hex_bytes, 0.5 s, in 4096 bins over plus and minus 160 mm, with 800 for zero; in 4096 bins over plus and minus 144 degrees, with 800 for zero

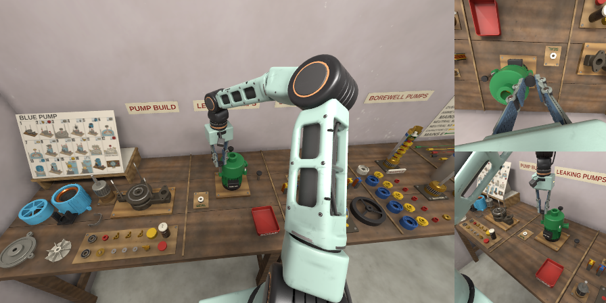R -30 563 571, 1 100 0, -93 0 -38, 25. Base. Camera 779, 0 66 75, 100 0 0

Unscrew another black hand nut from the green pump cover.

8017FE8328028047FAB90800800800
